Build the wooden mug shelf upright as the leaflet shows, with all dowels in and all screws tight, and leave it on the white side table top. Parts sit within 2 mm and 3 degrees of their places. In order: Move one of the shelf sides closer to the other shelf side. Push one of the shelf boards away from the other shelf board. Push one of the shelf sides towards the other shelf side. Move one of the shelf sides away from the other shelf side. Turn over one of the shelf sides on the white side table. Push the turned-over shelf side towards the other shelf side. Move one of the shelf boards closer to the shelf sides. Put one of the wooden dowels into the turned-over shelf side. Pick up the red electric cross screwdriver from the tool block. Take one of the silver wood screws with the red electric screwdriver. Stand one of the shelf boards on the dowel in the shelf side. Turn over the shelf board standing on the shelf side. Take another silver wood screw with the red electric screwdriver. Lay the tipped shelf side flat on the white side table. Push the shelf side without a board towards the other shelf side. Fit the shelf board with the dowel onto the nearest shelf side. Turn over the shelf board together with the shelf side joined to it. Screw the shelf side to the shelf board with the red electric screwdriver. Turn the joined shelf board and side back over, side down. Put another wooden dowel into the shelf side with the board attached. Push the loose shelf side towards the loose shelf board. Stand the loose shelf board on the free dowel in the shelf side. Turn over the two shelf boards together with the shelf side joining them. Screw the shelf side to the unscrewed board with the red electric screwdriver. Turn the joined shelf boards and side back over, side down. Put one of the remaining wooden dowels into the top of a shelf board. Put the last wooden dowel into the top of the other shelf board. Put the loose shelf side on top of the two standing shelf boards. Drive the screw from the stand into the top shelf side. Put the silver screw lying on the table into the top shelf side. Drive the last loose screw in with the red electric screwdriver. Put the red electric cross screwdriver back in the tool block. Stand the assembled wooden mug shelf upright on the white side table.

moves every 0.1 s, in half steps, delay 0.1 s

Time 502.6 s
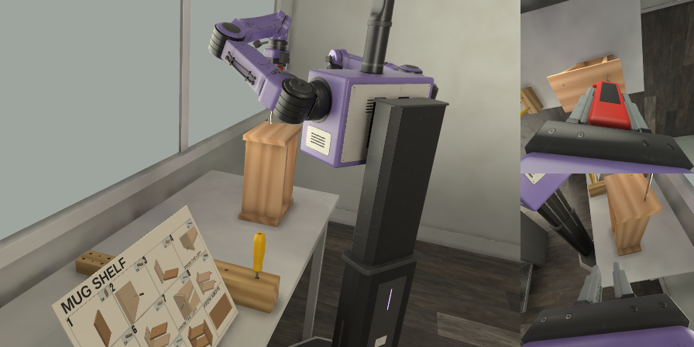C520 R574574691476572435407502537024e645543667 L516558649499600501568500574046e475518578

hold
L498530503
hold
hold
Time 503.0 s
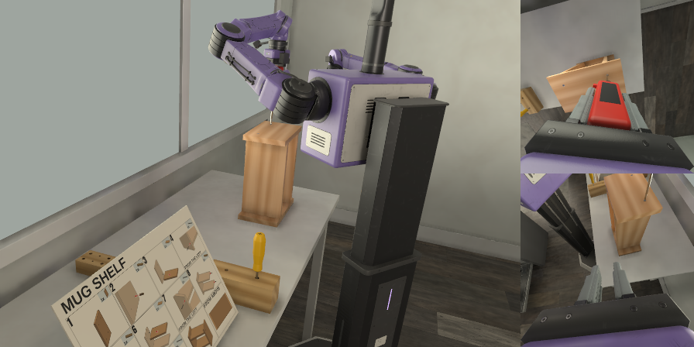C520 R574574691476572435407502537024e645543667 L516558649499600501568500574046e475518578

L498530503
hold
L498530503
hold
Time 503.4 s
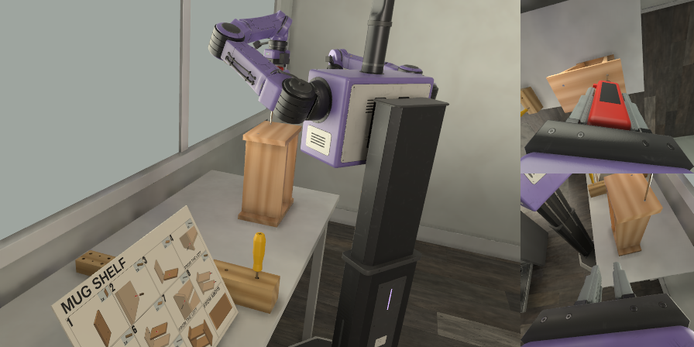C520 R574574691476572435407502537024e645543667 L516558649499600501568500574046e475518578

hold
L498530503
hold
L498530503
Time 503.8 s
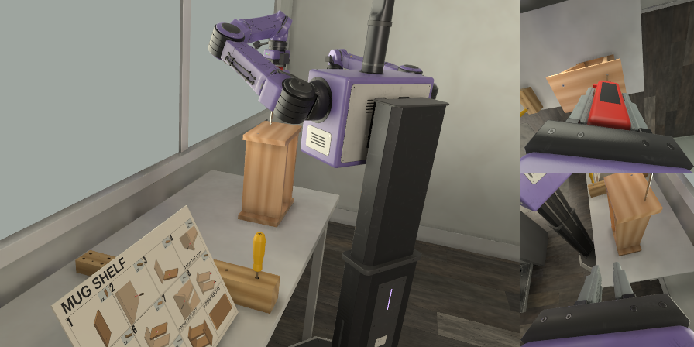C520 R574574691476572435407502537024e645543667 L516559649499600501568500574046e475518578

hold
L498530503
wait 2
L499502502498504499500
L499474502
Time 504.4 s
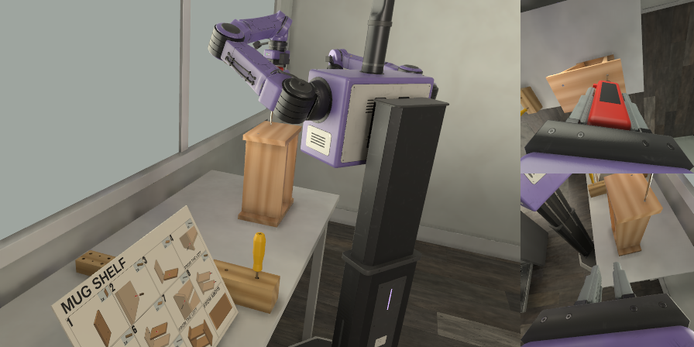C520 R574574691476572435407502537024e645543667 L516559649499600501567500574046e475518578

L500446500498502499500
L501424498500498500500
L504432493
hold
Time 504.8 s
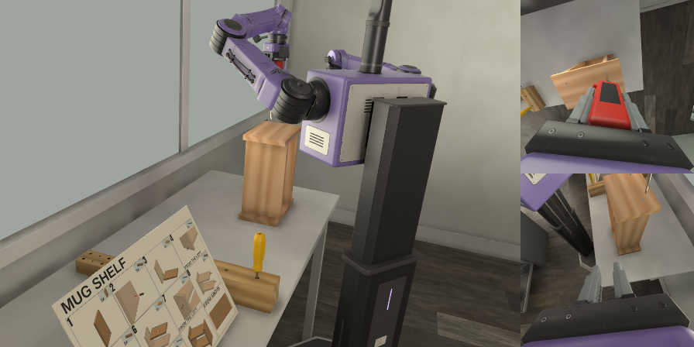C520 R573574692476572435407503537024e645543667 L516551650500600500568500574046e477515577

hold
hold
hold
hold
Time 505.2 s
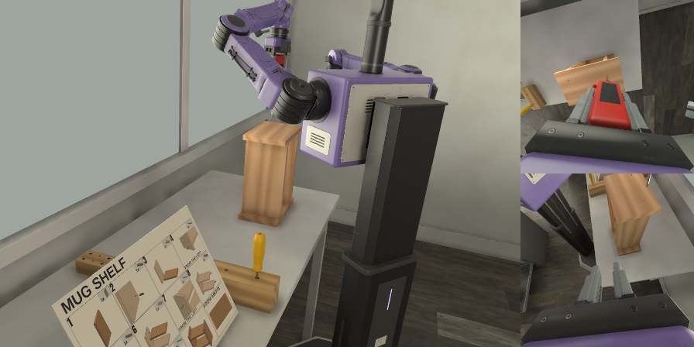C520 R573574692476572435407502537024e645543667 L516548649500600500567500574046e478512577

B497500503
B489500512
B476499527
R501498491 B463499542
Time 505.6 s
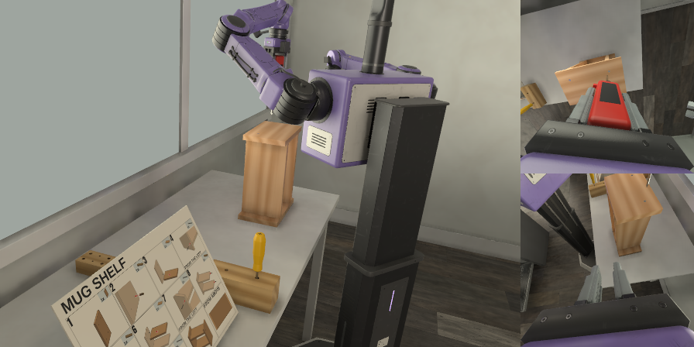C520 R572575690478572434406503535024e644543666 L516549646500600500566501575046e479512574

R500494486 L500492486503498499500 B453498553
R500494486 L501492484 B445497562
B438496570
R500500497 L503498497 B434496572
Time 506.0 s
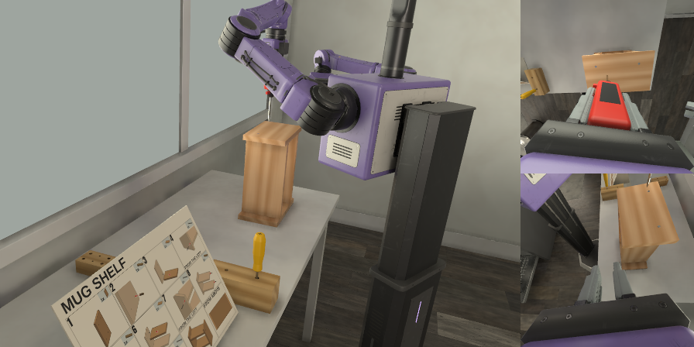C520 R560574667489572432402502519024e637543658 L512548615500600500552500586046e486512542

B434496572
R504500501500500500500 L506498500499500501500 B437496569
L503498500 B442496564
B449497555
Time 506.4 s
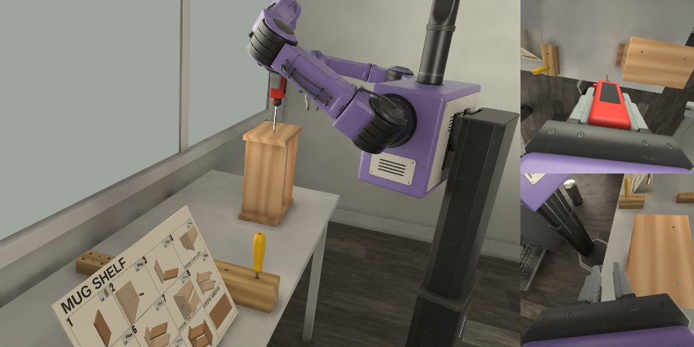C520 R553574637503572431400502498024e628543644 L517548576500600500533500594046e506512499

B459498544
L498500508 B470499531
R498504508 B483499518
R498504508
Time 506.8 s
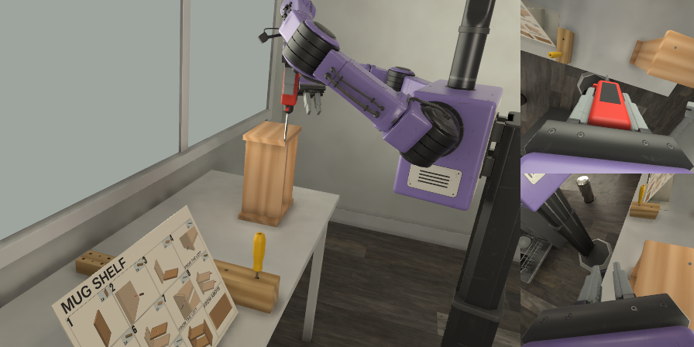C520 R552574618511572432401503486024e625543634 L524548553499600500521500598046e524512474

R498504508 L496502509
hold
hold
hold
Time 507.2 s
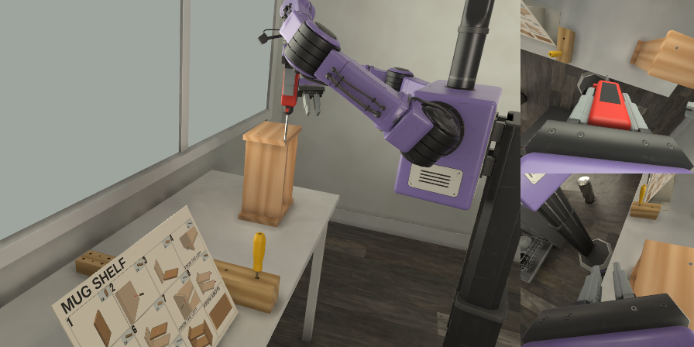C520 R551575620512572432401503486024e625543633 L523548555500600499521501598046e526512472

hold
hold
hold
hold
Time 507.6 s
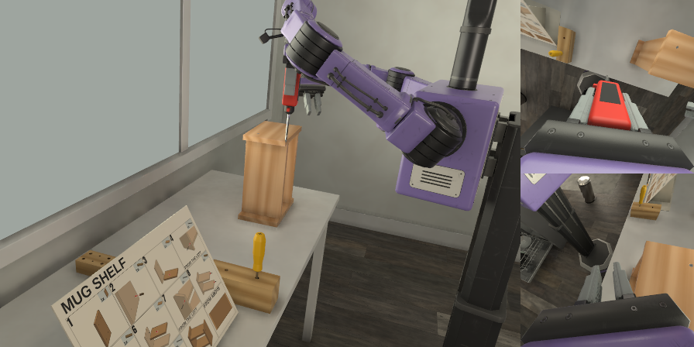C520 R552574619512572432401503486024e625543633 L524548554499600500521500598046e526512472

hold
hold
hold
L485524470500502500500
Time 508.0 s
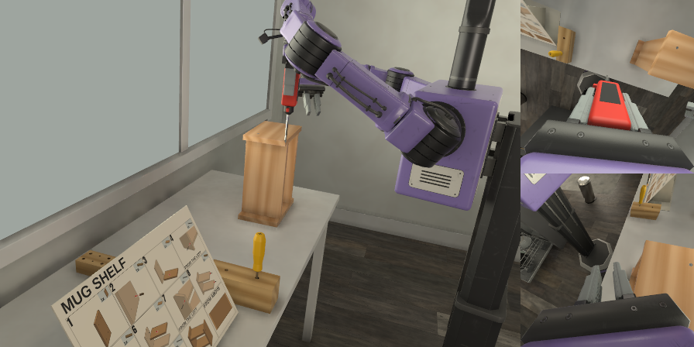C520 R551574619512572432401503486024e625543633 L523548554499600500521500598046e526512472

L467552443500504500500
L452576417
L447584406500506500500
L446586404499506498500
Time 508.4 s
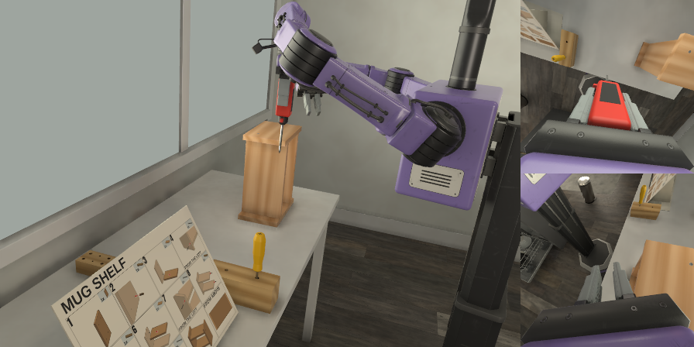C520 R552574619512572432401503486024e625543633 L518556546499600500523500597046e522516465

L449584405499506498500
L448584407499506498500
L448584407500506500500
L448584407500506500500
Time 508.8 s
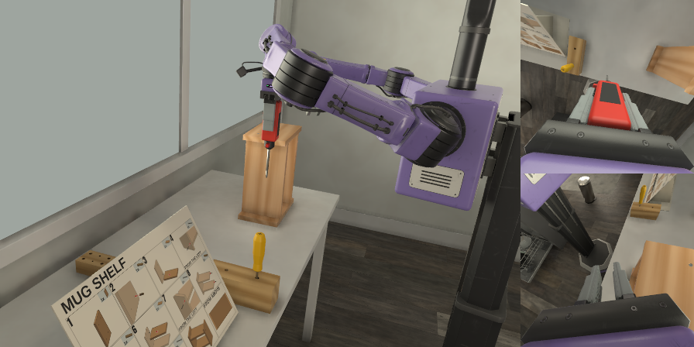C520 R551574619512572432401503486024e625543633 L509571530500600500526500597046e519524449

L447584406500506500500
L449584405
L448584407500506500500
L450586406
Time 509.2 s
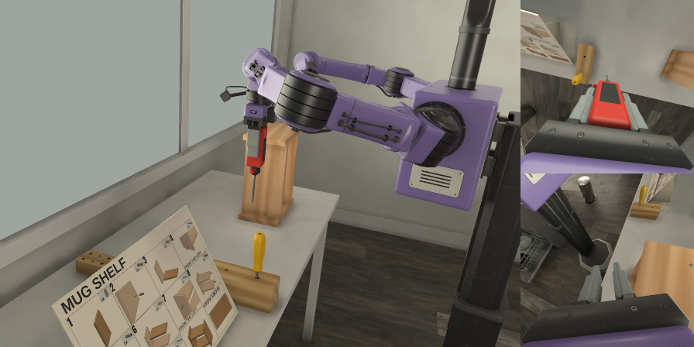C520 R551574619512572432401503486024e625543633 L500585515500600500529500596046e520532435

L449586409498506501500
L450588411
L453588416500506500500
L461588430
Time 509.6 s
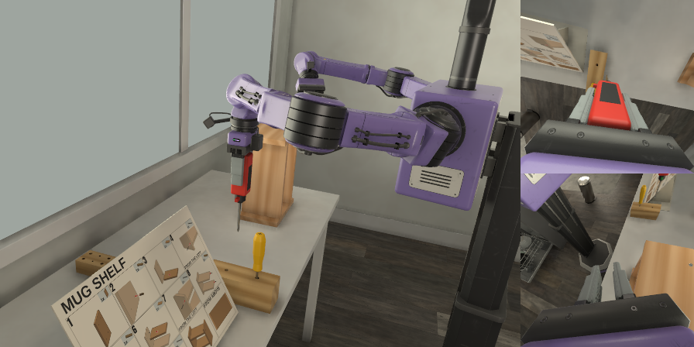C520 R551574619512572432401503486024e625543633 L492599501500600500532500595046e524538424

L471584447500504500500
L485576470
L494566485
L500544496
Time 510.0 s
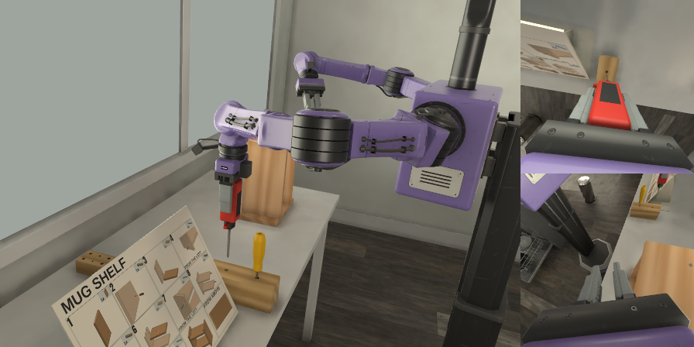C520 R551574619512572432401503486024e625543633 L487613493500600500534500594046e526543419

hold
L500506500
hold
hold
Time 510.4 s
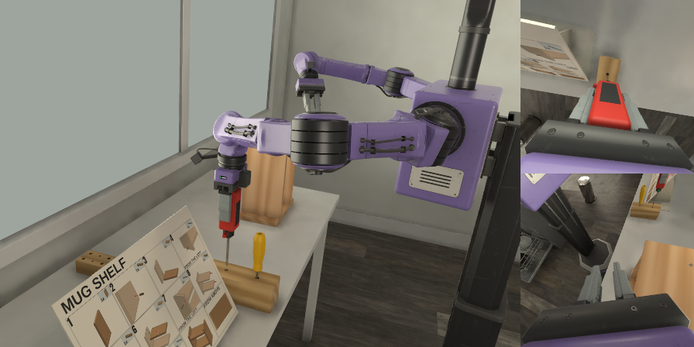C520 R551574619512572432401503486024e625543633 L487617492500600500534500594046e526545419

hold
L501504502
L502510503
L502516503
L502518503
L501520502
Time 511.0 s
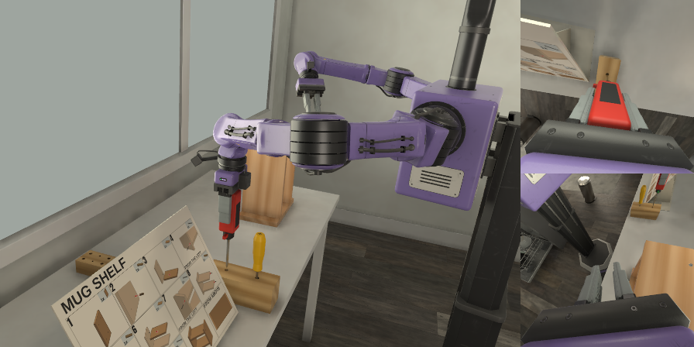C520 R551574619512572432401503486024e625543633 L487619493500600500534500594046e525545420

L500520500
L500514500
L502508499
hold
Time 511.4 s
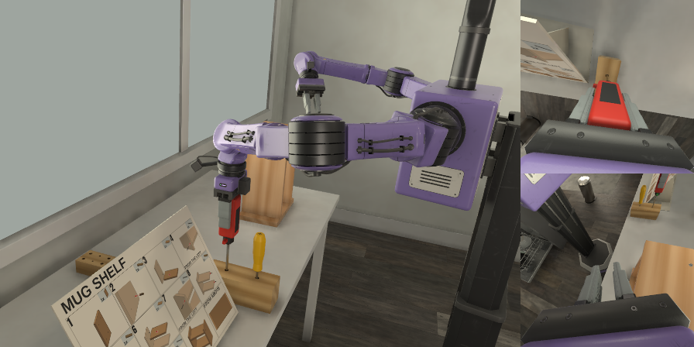C520 R551574619512572432401503486024e625543633 L487622493500600500534500594046e525546421

hold
hold
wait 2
L500518500
L500538500e493518508
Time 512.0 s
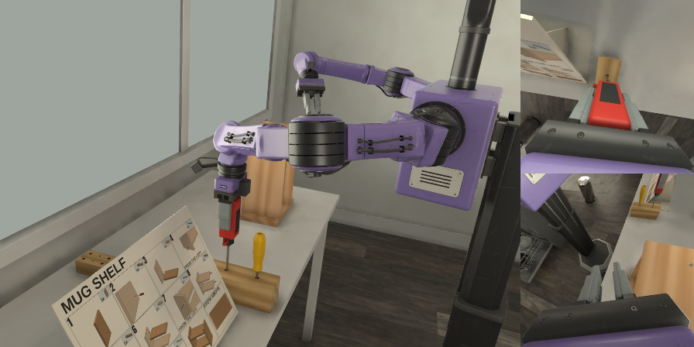C520 R551574619512572432401503486024e625543633 L488623493500600500534500594046e525546421

L500556500
L500560500
L500554500
L502542499
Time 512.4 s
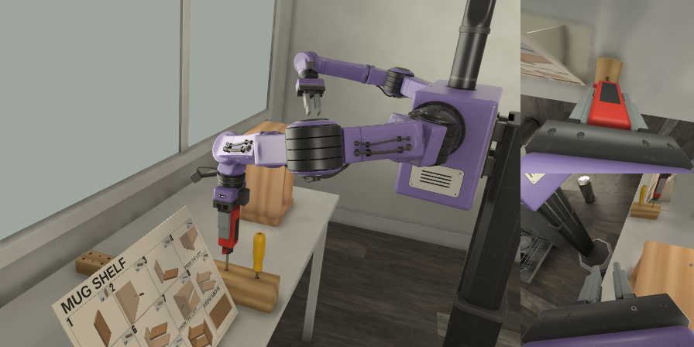C520 R551574619512572432401503486024e625543633 L487630493500600500534500594046e524549422

L502526499
hold
hold
hold
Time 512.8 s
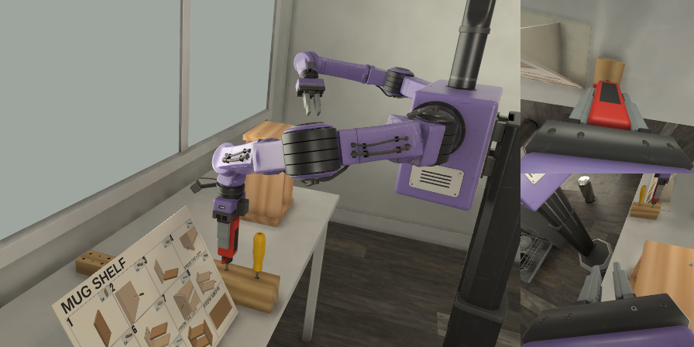C520 R551574619512572432401503486024e625543633 L487636493500600500534500594046e523551423

hold
L503498501500500500526
hold
hold
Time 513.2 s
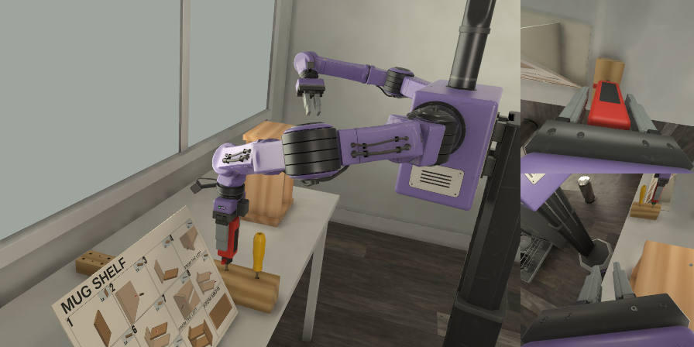C520 R551574619512572432401503486024e625543633 L487636493500600500534500594072e523551423

hold
hold
hold
L499456498
L497410499
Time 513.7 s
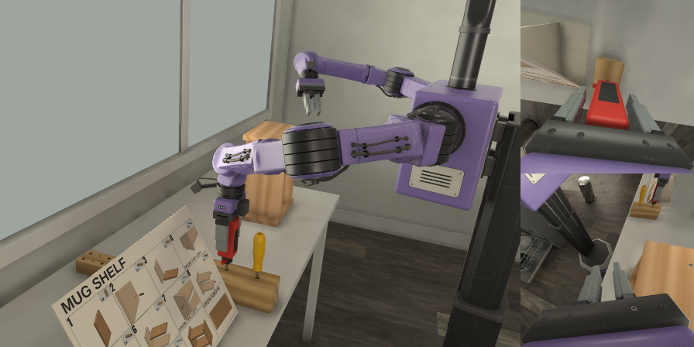C520 R551574619512572432401503486024e625543633 L488636493500600500534500594072e523551423

L497370499
L500364500
L503398501
L500442500
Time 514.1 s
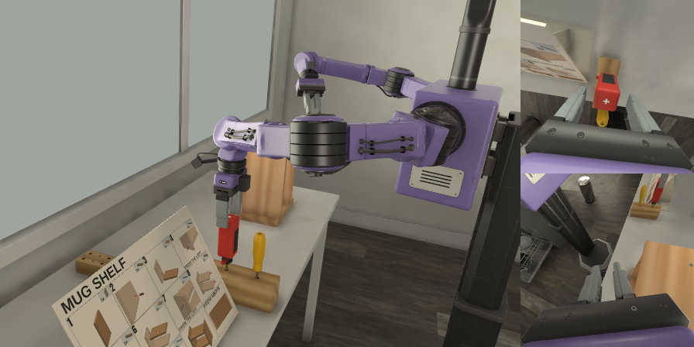C520 R552574619512572432401503486024e625543633 L487617493500600500534500594072e525546420

hold
hold
L500498500
hold
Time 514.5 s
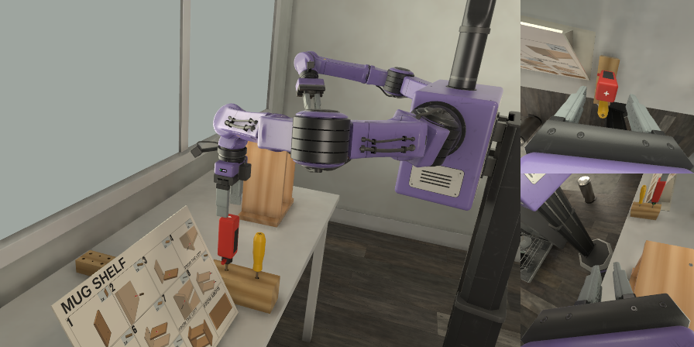C520 R551574619512572432401503486024e625543633 L487613493500600500534500594072e526544419

hold
hold
hold
hold
R500510496505514501520 L506468487
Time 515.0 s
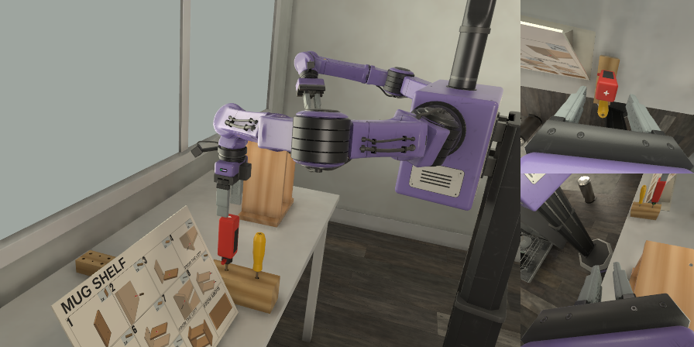C520 R552574619512572432401503486024e625543633 L487613493500600500534500594072e526544419

R499520491512528505500 L510436473
R501526486517540506500 L516408463
R503526485519546505500 L516404460
R500526484519548505500 L512430470
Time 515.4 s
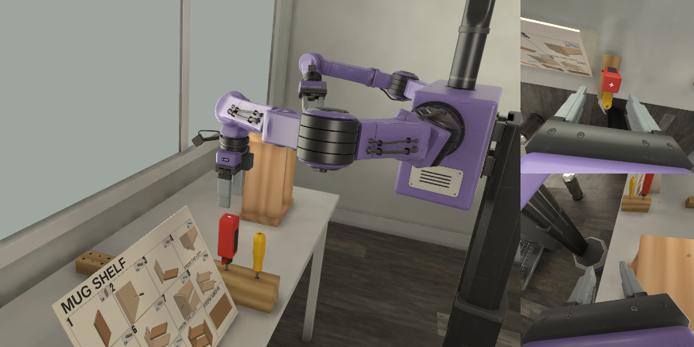C520 R551578618501577436400501500044e631546635 L489603489500600500534500594072e528543416

R499528487517548506500 L506462483
R497528488518548508500
R497528490518548508500
R498526489520548507500
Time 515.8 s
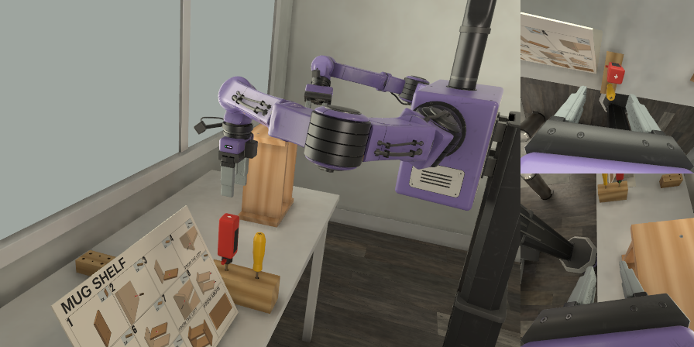C520 R551582615483583447404497526044e642550637 L490597486500600500534500594072e531541413

R502526487519546505500 L502498499
R502526487519546505500
R502528487517546506500
R501528490518546508500
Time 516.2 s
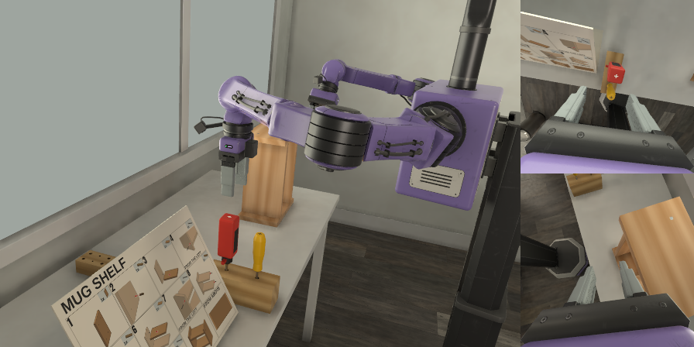C520 R551587614468587463414490549044e651551638 L490596486500600500534500594072e531541413

R502526492518546508500
R504526491520546507500
R504526491518548508500
R505528493518548508500
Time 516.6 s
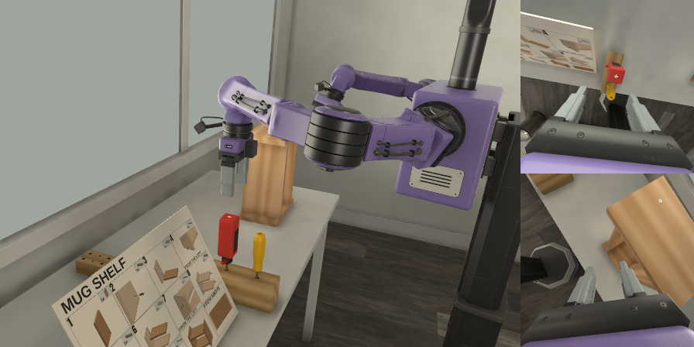C520 R552591612458589482430480568044e656552637 L490596486500600500534500594072e531541413

R505530493517548509500
R506530494517546509500e502512499
R506530494515546510500e498514501
R505532497514546513500e493520500
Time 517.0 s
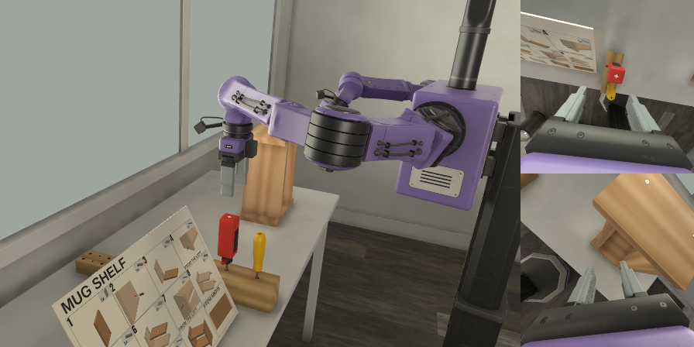C520 R552596611452587503451470582044e658552637 L490596486500600500534500594072e531541413

R506532499514548515500e491516501
R505534501513546518500
R507538505510546522500
R508542509508544525500
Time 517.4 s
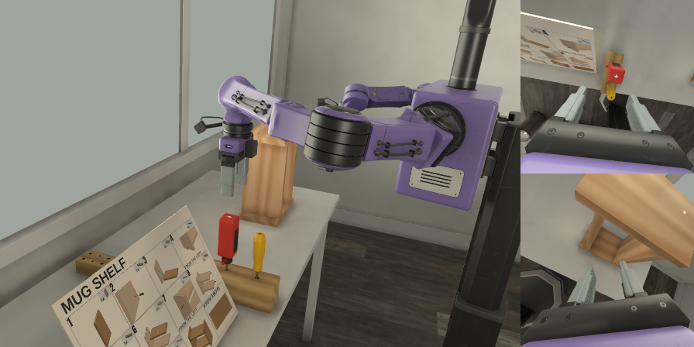C520 R553601611448582522476461589044e657555637 L490596486500600500534500594072e531541413

R507544512505542529500
R507546517503538533500
R508548521501534537500
R506548526498528540500
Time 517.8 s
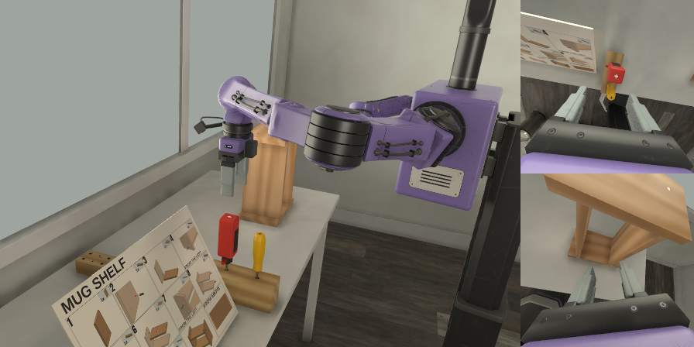C520 R554609613442573537503457590044e657558637 L490596486500600500534500594072e531541413

R504548530496520544500
R502548536493514548500
R501546537492506549500
R502544538490500550500
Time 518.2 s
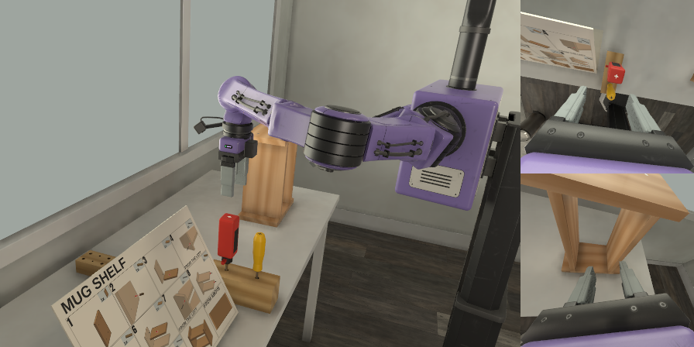C520 R555616618431558543524462589044e662562635 L490596486500600500534500594072e531541413

R503542540490496550500
R503542540490494550500
R503542540489494548500
R501540541489492548500
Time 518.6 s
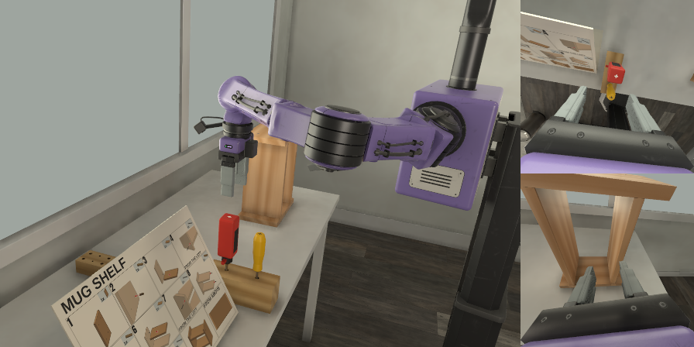C520 R555623625417539540532475591044e668563634 L490596486500600500534500594072e531541413

R499540542489492548500
R497540543490492550500
R490538543489492548500
R470532543490492543500e461556493
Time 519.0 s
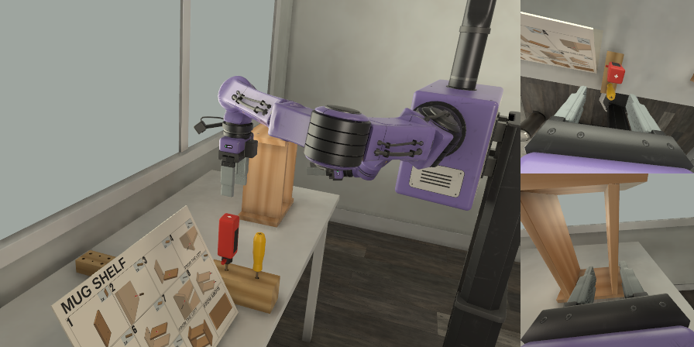C520 R555630632408517535534490594044e669567633 L490596486500600500534500594072e531541413

R451526543492494535500
R454516532495496524500
hold
R490502506
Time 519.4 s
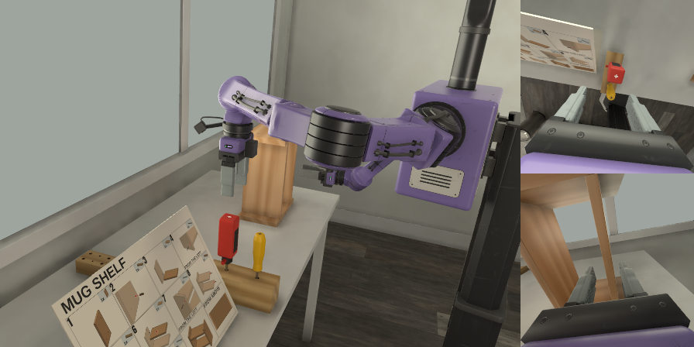C520 R548634638405501531531499595044e662576632 L490596486500600500534500594072e531542413

hold
hold
hold
R472500512
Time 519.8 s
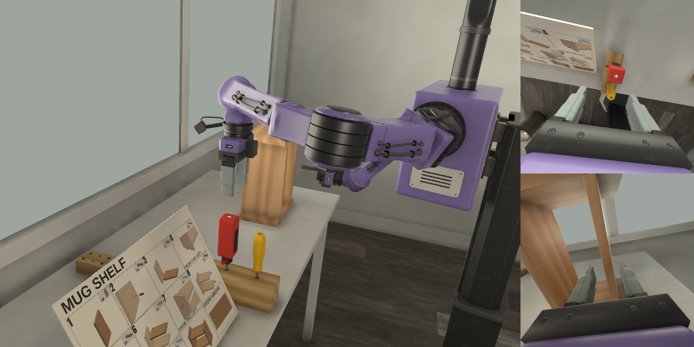C520 R548634639405500531531500595044e660577631 L490596486500600500534500594072e531542413

R445500521
R421498528
R414500527
R414500527e441524490
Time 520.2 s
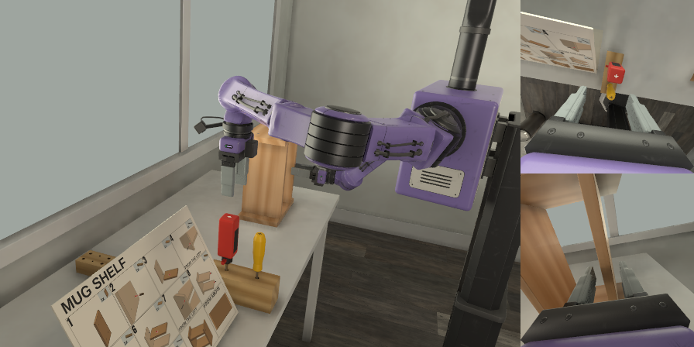C520 R539634642405500531531500595044e656579631 L490596486500600500534500594072e531542413

R422500525
R434498522
R448498519
R468500512
